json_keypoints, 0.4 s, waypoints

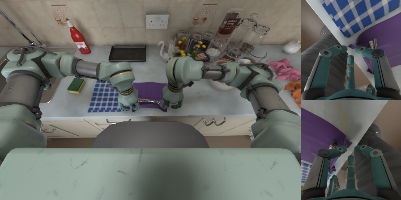R 350 -95 989, 0 0 -100, -100 0 0, 23, tips 0 -19 146, 17 10 147, -17 10 147. L 350 98 968, 0 0 -100, 100 0 0, 23, tips 0 20 146, 17 -9 147, -16 -10 146. Base. Head 0 60. Camera 93 0 1484, 50 0 -87, 0 -100 0
{"right": {"points": [349.8, -94.6, 1109.3, 371.2, -94.8, 989.3, 328.4, -94.8, 989.3], "thumb": [0.0, -19.5, 146.3], "index": [16.7, 9.7, 146.8], "middle": [-16.7, 10.1, 146.7]}, "left": {"points": [349.3, 98.2, 1088.4, 370.9, 98.0, 968.5, 328.2, 98.1, 968.4], "thumb": [0.0, 20.0, 146.5], "index": [16.8, -9.2, 146.6], "middle": [-16.3, -9.5, 146.3]}, "base": [0.0, 0.0, 0.000], "head": [0.002, 1.048]}

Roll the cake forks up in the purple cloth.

{"right": {"points": [348.4, -88.2, 1083.5, 370.2, -88.2, 963.5, 327.0, -88.3, 963.5], "thumb": [0.0, -19.6, 146.3], "index": [17.2, 10.0, 146.4], "middle": [-16.3, 10.0, 146.3]}, "left": {"points": [348.1, 94.6, 1074.8, 370.2, 94.4, 954.9, 326.6, 94.6, 954.8], "thumb": [0.0, 20.3, 146.2], "index": [17.3, -9.7, 146.8], "middle": [-16.9, -10.0, 146.5]}}
